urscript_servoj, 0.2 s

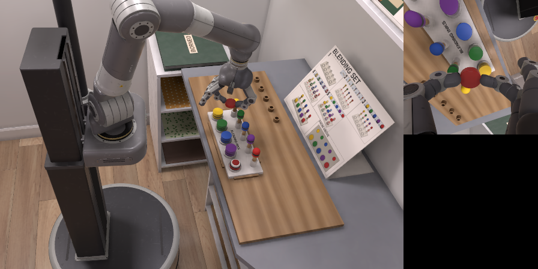R joints 60 17 79 119 -37 70 -146, 467 75 148, -2 2 -100, -90 43 3, 32, tips 0 -29 157, 30 96 176, 0 26 159, -30 96 176. Torso joints 694. Base. Camera 179 -943 1098, 13 67 -73, 99 -12 7
servoj([1.0546, 0.3007, 1.3708, 2.0850, -0.6485, 1.2136, -2.5535])
rq_move(201)
set_thumb([0.000, -0.029, 0.157])
set_index([0.030, 0.096, 0.176])
set_middle([0.000, 0.026, 0.159])
set_ring([-0.030, 0.096, 0.176])
set_torso([0.694])
set_base([0.000, 0.000, 0.0000])

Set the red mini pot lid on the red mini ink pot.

servoj([1.2030, 0.2634, 1.3747, 2.1047, -0.6119, 1.2028, -2.5760])
rq_move(227)
set_thumb([0.000, -0.018, 0.152])
set_index([0.030, 0.095, 0.176])
set_middle([0.000, 0.008, 0.151])
set_ring([-0.030, 0.094, 0.177])
set_base([0.000, 0.000, 0.0003])
